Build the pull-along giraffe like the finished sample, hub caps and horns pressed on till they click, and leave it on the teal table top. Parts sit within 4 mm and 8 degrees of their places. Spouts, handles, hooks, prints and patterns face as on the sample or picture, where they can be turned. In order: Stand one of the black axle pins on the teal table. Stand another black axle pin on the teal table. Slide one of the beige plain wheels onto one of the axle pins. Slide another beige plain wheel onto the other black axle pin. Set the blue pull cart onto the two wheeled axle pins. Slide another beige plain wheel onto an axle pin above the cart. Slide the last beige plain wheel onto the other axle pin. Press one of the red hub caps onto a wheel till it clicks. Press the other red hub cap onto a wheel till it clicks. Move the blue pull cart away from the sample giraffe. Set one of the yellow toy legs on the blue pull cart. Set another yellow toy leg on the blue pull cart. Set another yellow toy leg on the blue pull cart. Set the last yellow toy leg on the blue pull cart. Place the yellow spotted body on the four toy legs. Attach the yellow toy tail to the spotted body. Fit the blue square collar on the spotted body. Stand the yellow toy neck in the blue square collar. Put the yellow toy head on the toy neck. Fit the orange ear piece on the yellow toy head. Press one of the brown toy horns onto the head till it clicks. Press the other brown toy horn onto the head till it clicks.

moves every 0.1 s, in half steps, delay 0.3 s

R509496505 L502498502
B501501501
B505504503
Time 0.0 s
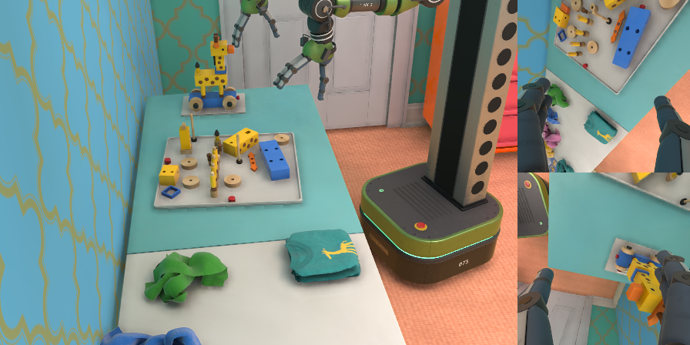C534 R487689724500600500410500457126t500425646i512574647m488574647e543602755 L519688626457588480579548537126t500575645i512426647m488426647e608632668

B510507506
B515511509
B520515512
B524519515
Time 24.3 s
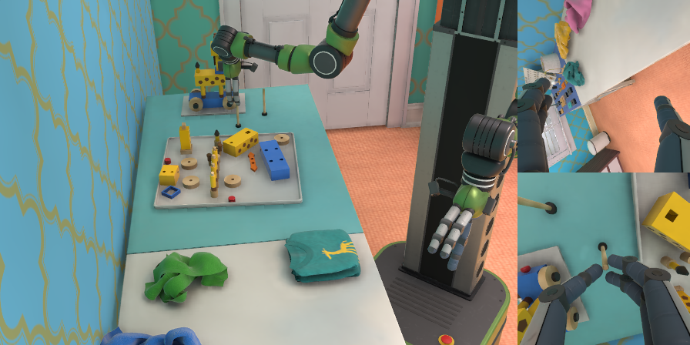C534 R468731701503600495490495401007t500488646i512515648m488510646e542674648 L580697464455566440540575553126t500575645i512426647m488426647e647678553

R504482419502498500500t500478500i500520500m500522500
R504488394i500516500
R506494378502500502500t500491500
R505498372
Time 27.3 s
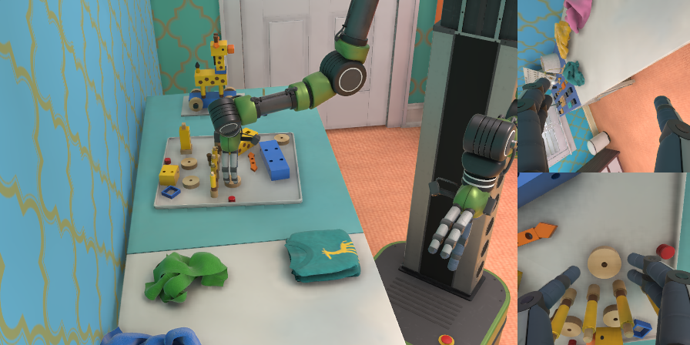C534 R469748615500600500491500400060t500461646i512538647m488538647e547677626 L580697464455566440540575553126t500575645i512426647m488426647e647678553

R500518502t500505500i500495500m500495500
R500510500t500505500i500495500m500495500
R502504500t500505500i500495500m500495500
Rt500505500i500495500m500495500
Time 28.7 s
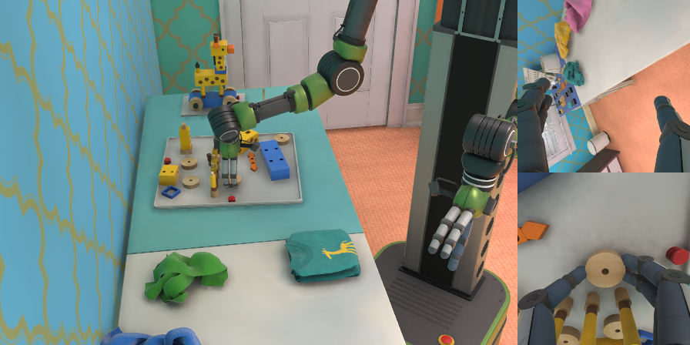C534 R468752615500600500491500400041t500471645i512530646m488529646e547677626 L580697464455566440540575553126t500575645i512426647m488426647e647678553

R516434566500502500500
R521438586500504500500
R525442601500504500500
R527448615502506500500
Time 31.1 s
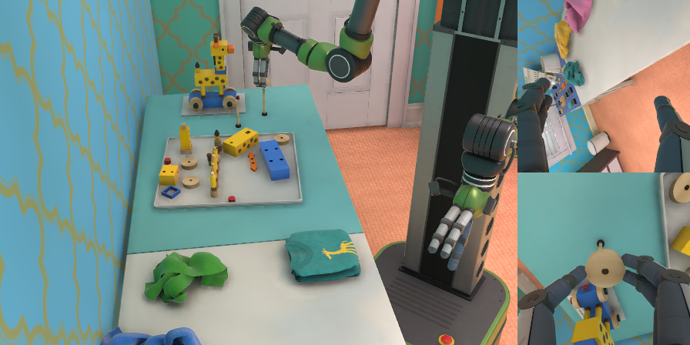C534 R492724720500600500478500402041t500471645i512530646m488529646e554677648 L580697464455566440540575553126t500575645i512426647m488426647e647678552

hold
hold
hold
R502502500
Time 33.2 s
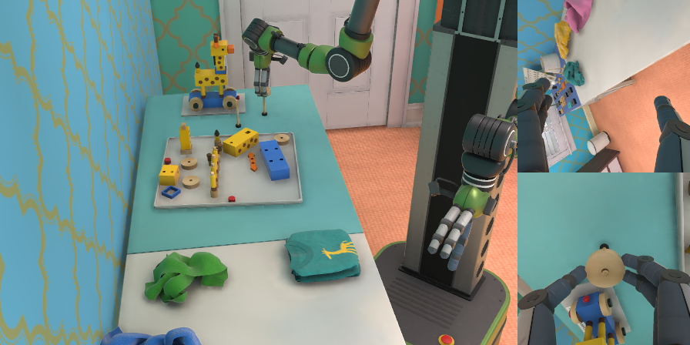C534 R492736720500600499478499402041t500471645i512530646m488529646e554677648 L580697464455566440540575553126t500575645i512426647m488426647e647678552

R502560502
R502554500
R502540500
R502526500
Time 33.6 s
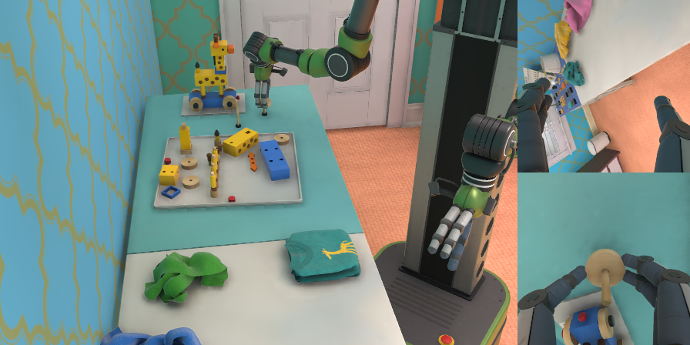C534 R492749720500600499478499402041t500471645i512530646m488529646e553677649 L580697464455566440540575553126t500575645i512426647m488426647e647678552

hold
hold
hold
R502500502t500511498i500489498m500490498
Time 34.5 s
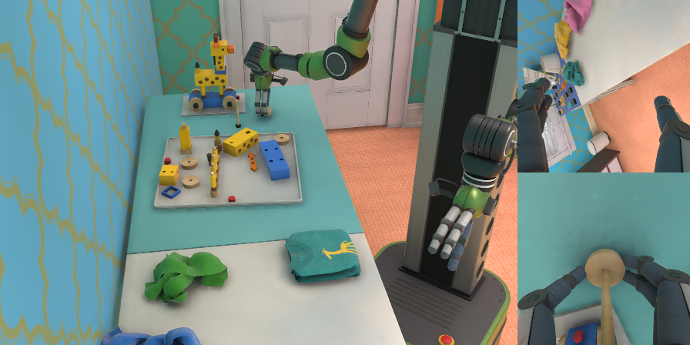C534 R492753720500600499478499402044t500469645i512531646m488531646e552677649 L580697464455566440540575553126t500575645i512426647m488426647e647678552

R502448500t500493500i500506500m500506500
R502432500
R500424500m500504500
R495424497
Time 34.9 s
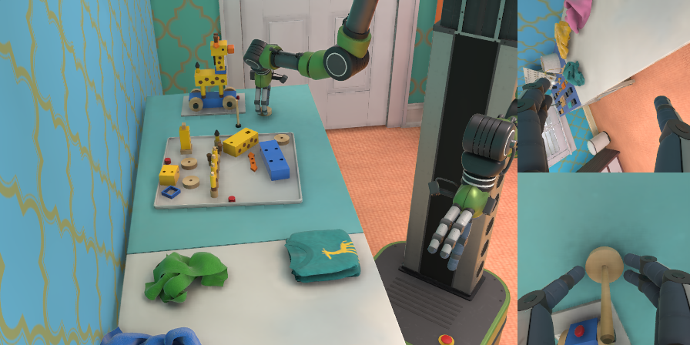C534 R492747720500600500478499402055t500464645i512536646m488535646e553677649 L580697464455566440540575553126t500575645i512426647m488426647e647678552

R480430485500498500500
R459438472500494498500
R439444455500490498500
R426448438500486500500
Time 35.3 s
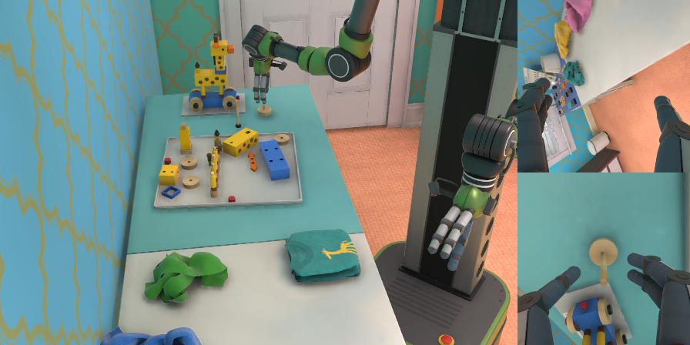C534 R490736719500600500478500402059t500462645i512538646m488538646e553677648 L580697464455566440540575553126t500575645i512426647m488426647e647678552

R418454425500482500500
R414460414498480500500
R413466408498480500500
R416472401498480502500
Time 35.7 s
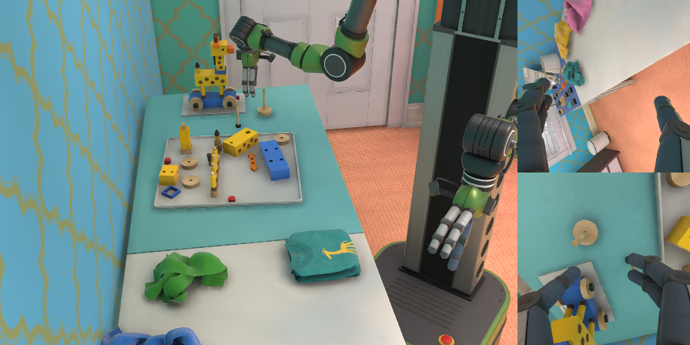C534 R478727710500600500486500401059t500461645i512538646m488538646e549677647 L580697464455566440540575553126t500575645i512426647m488426647e647678552

R422480394500480502500
R425484390500480502500
R428490385498480500500
R434494382498478500500
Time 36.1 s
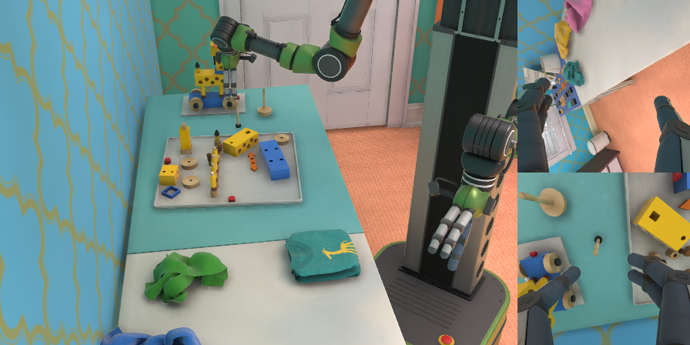C534 R461722690500600500500500400059t500461645i512538646m488538646e543675645 L580697464455566440540575553126t500575645i512426647m488426647e647678553

R437500378498478500500
R445506377498478500500
R451512374498480502500
R457518373500480502500
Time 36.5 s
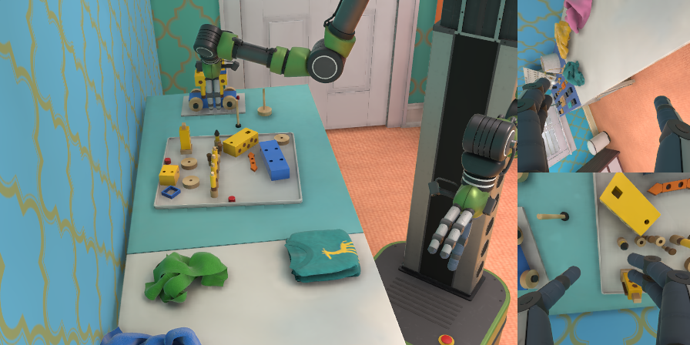C534 R450721672500600500511500401059t500461645i512538646m488538646e537674640 L580697464455566440540575553126t500575645i512426647m488426647e647678553

R463524372500480502500
R469530371500480500500
R475536374498480500500
R482542377498480500500
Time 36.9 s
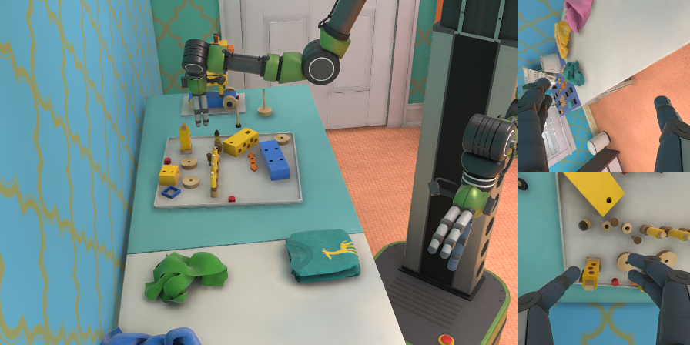C534 R442724650500600501523501403059t500461645i512538646m488538646e533672634 L580697464455566440540575553126t500575645i512426647m488426647e647678553

R489548384498480502500
R495556396498482502500
R501558413498486500500
R502558435498490500500
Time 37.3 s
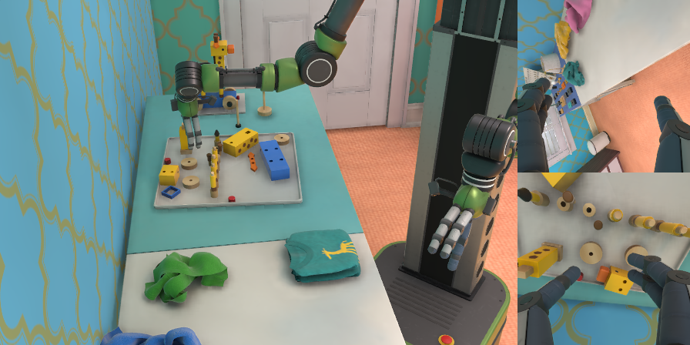C534 R438732628500600500535500406059t500461645i512538646m488538646e529670627 L580697464455566440540575553126t500575645i512426647m488426647e647678553

R504556459
R503550479
R503532491
hold
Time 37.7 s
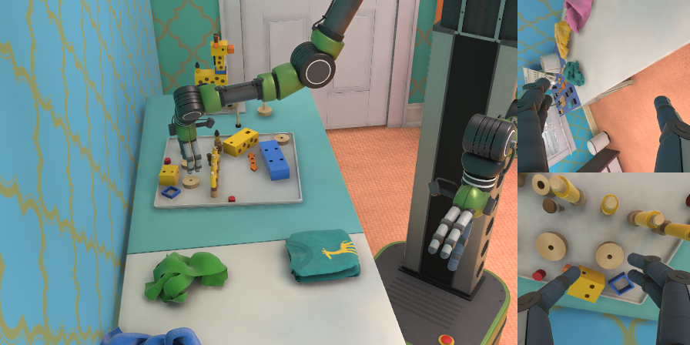C534 R438742615500600500541500409059t500461645i512538646m488538646e526668622 L580697464455566440540575553126t500575645i512426647m488426647e647678553

hold
hold
R501506504500498500500
R501514504
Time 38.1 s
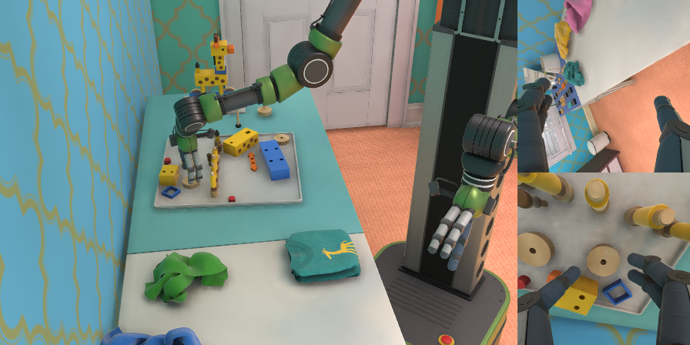C534 R438747614500600500542500409059t500461645i512538646m488538646e525668621 L580697464455566440540575553126t500575645i512426647m488426647e647678553

R501518504
R500518502
R502520502
R502520502t500504500i500496500m500496500
R502516500i500495500m500495500
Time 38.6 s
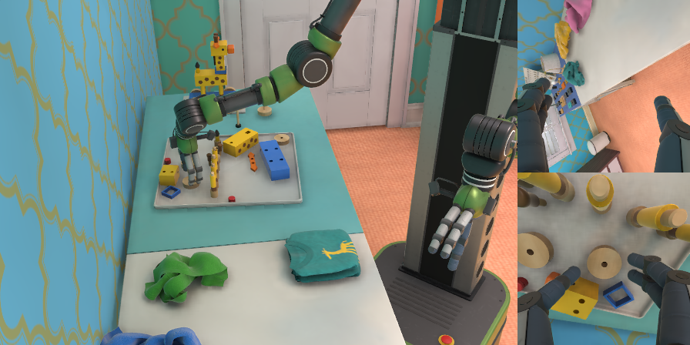C534 R437750615500600500542500409059t500461645i512538646m488538646e524667621 L580697464455566440540575553126t500575645i512426647m488426647e647678553

R502510500t500505500i500495500
Rt500504500i500495500m500495500
Rt500504500i500495500m500495500
Rt500504500i500495500
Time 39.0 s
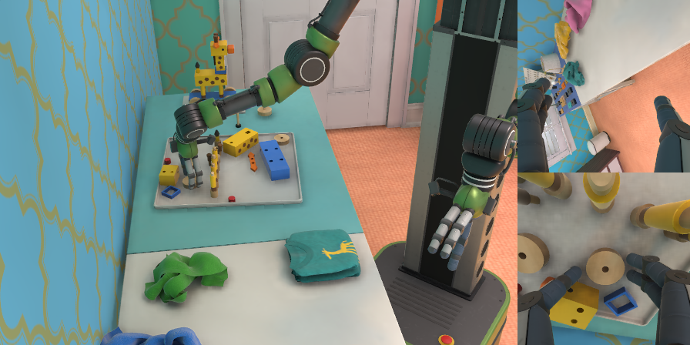C534 R437753615500600500542500409053t500465645i512534646m488535646e523666621 L580697464455566440540575553126t500575645i512426647m488426647e647678553

Rt500504500i500495500m500495500
Rt500499500i500499500m500500501
Rt500505499i500496499m500496499
Rt500512497i500491498m500491498
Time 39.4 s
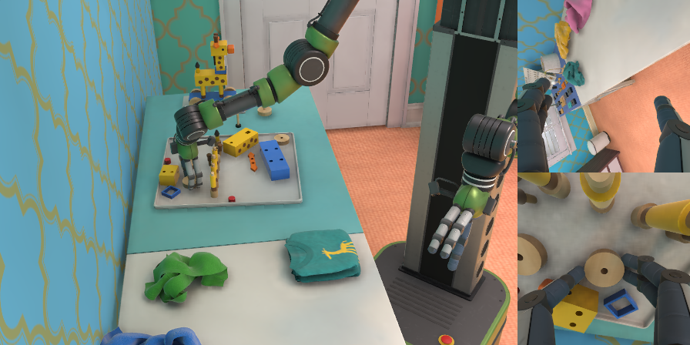C534 R437753615500600500542500409045t500468645i512529647m488530647e523666621 L580697464455566440540575553126t500575645i512426647m488426647e647678553

Rt500517496i500488497m500488497
R502482502
R502464502t500516496i500487497m500487497
R505444505500502502500
R508434513500504502500
R512430528500512500500
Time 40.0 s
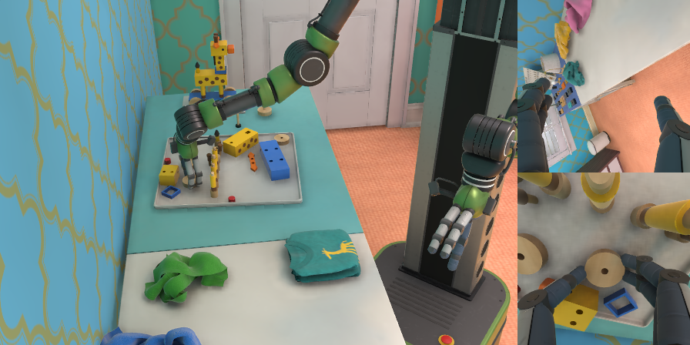C534 R437750615500600500542500409041t500471645i512529646m488529646e524667621 L580697464455566440540575553126t500575645i512426647m488426647e647678553

R519432546500518500500
R526434569500526500500
R535440588500530500500
R540446605500534498500
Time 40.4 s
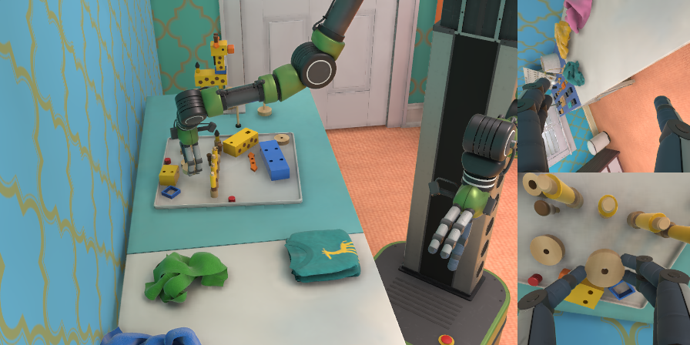C534 R439740619499600500537500407041t500471645i512529646m488529646e529670624 L580697464455566440540575553126t500575645i512426647m488426647e647678553

R543454615500536498500
R546462620502538498500
R547466622502538500500
R549472622502538500500
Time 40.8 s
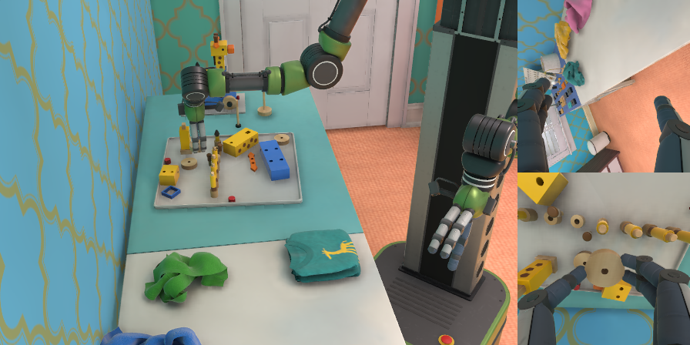C534 R445730636499600499518500402041t500471645i512529646m488529646e534673630 L580697464455566440540575553126t500575645i512426647m488426647e647678553

R547476624500538500500
R549480624500538500500
R547484626500538500500
R547486626502538500500
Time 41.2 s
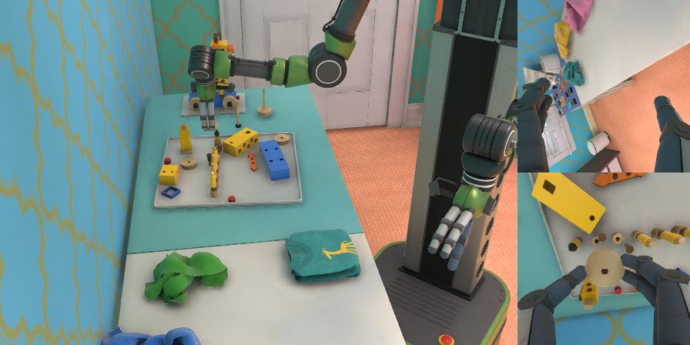C534 R453725657499600500495500400041t500471645i512529646m488529646e539674636 L580697464455566440540575553126t500575645i512426647m488426647e647678553

R547490626502538500500
R547494624502538500500
R546498619500536500500
R539504601500528500500
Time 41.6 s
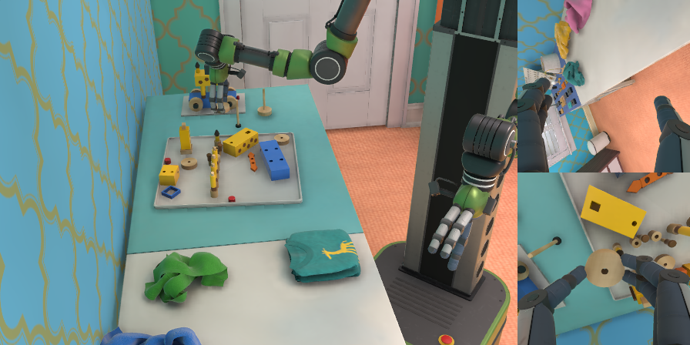C534 R461723679499600500472499404041t500471645i512529646m488529646e540675642 L580697464455566440540575553126t500575645i512426647m488426647e647678553

R532508580502518500500
R522512551502510500500
R512514528
R506514511
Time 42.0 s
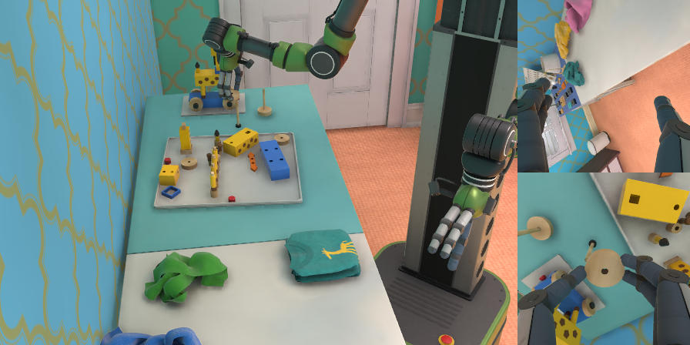C534 R468724698499600499455499410041t500471645i512529646m488529646e539674648 L580697464455566440540575553126t500575645i512426647m488426647e647678553

R505512503
hold
R502502500
hold
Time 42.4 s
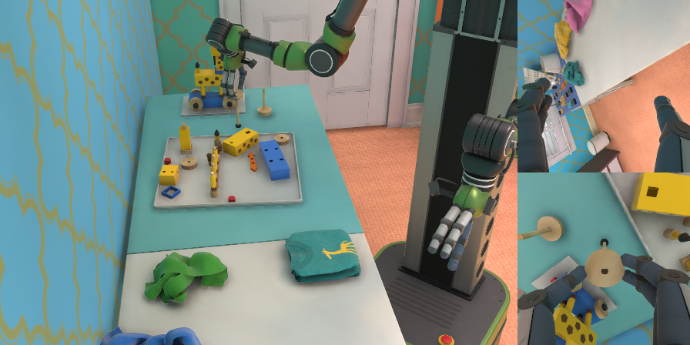C534 R469726701499600500454500411041t500471645i512529646m488529646e539673649 L580697464455566440540575553126t500575645i512426647m488426647e647678552

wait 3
R504500497500500498500
R506504497498500498500
R506508497
R504510497
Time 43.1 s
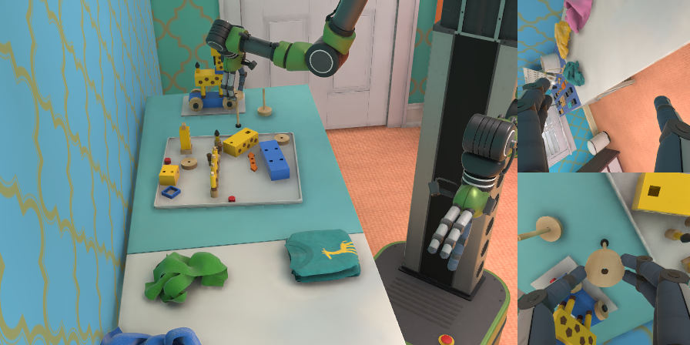C534 R469727701500600500454500411041t500471645i512529646m488529646e539673649 L580697464455566440540575553126t500575645i512426647m488426647e647678553

R504510499
R502510500
R502510500
R502510500
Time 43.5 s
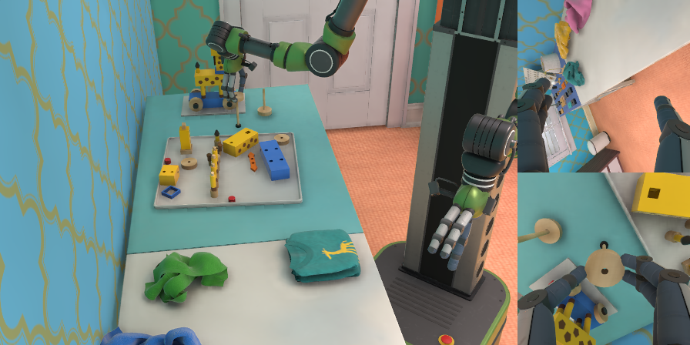C534 R469729701500600499454500411041t500471645i512529646m488529646e539673649 L580697464455566440540575553126t500575645i512426647m488426647e647678553

hold
hold
hold
hold
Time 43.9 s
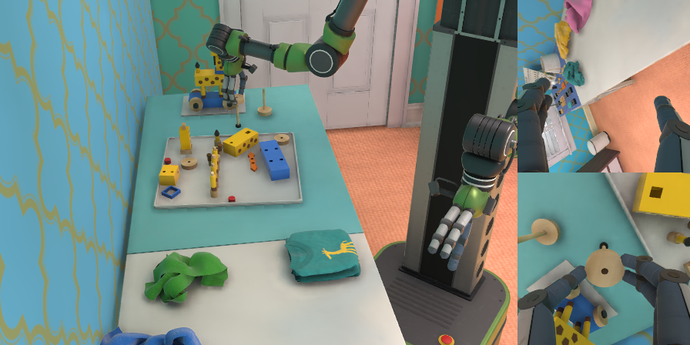C534 R469731701500600499454500411041t500471645i512529646m488529646e539673649 L580697464455566440540575553126t500575645i512426647m488426647e647678553

R504514501
R502532502
R502550500
R502558500
R502562500
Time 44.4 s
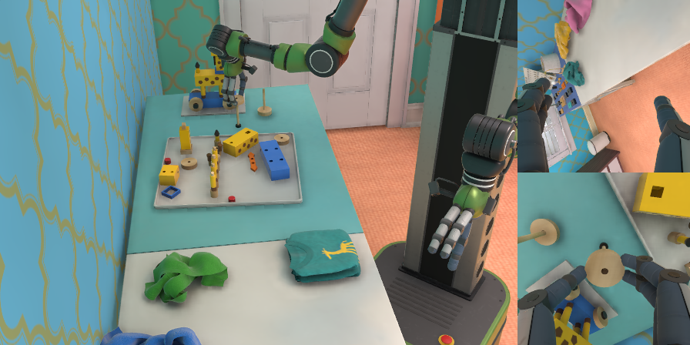C534 R469732701500600499454500411041t500471645i512529646m488529646e539673649 L580697464455566440540575553126t500575645i512426647m488426647e647678553

R504564499
R504560499
R504554499
R502538500
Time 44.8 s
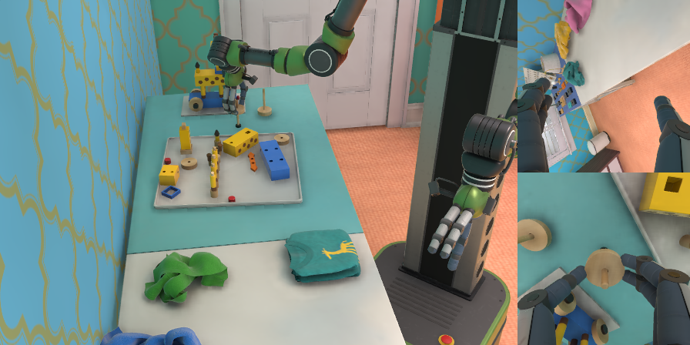C534 R469743701500600499454500411041t500471645i512529646m488529646e538673649 L580697464455566440540575553126t500575645i512426647m488426647e647678553

R500524500
R500512500
hold
hold
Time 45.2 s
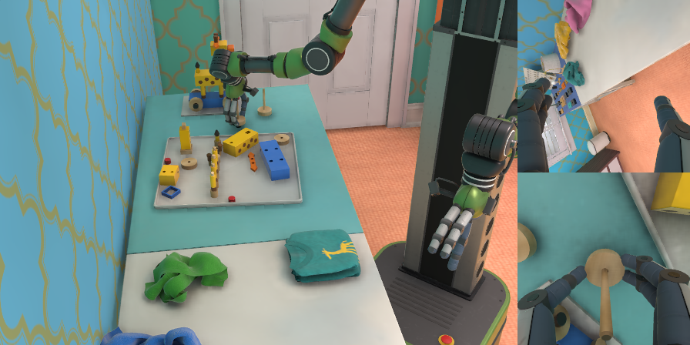C534 R469752700500600499454500411041t500471645i512529646m488529646e536672650 L580697464455566440540575553126t500575645i512426647m488426647e647678553

hold
R502498500t500507499i500493499m500493499
Rt500499500i500499500m500499500
Rt500499500i500502500m500502500
Rt500498500i500503500m500503500
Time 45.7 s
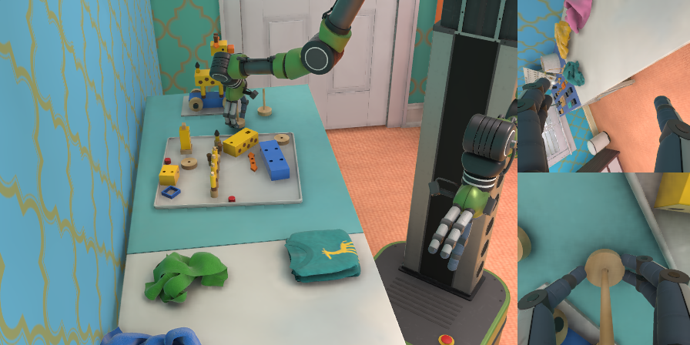C534 R469753700500600499454499411041t500471645i512529646m488529646e536672650 L580697464455566440540575553126t500575645i512426647m488426647e647678553

Rt500497500i500504500m500504500
Rt500493500i500508500m500507500
hold
Rt500495500
Ri500502500
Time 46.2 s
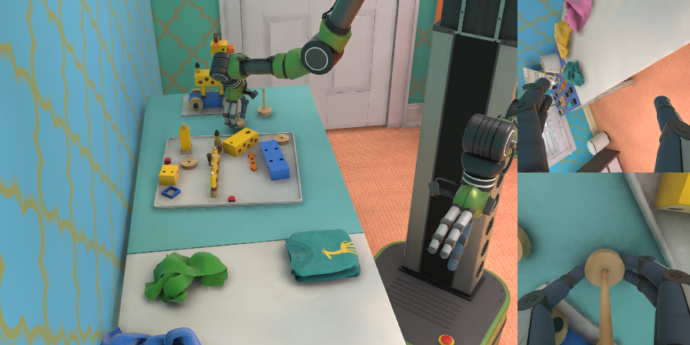C534 R469753700500600499454500411049t500467645i512532647m488533646e536672650 L580697464455566440540575553126t500575645i512426647m488426647e647678553

R502496500
R502490500e500494500 L502492502e500494502
R502478500e500480500 L502478502e500480502
R502462502e498464500 L502462502e500464502
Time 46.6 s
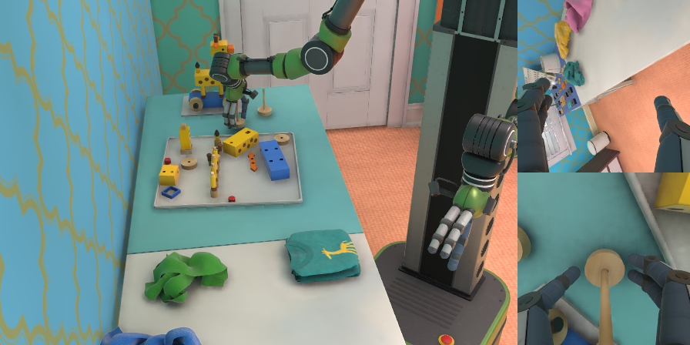C534 R469753700500600499454500411060t500461645i512538647m488538646e536672650 L580697464455566440540575553126t500575645i512426647m488426647e647678553

R502446502e500454500 L504448499e500452500
R502434502e502450500 L504436499e497448496
R504438499e502450498 L504438499e497448496
R502442500e500450500 L502444500e500448498
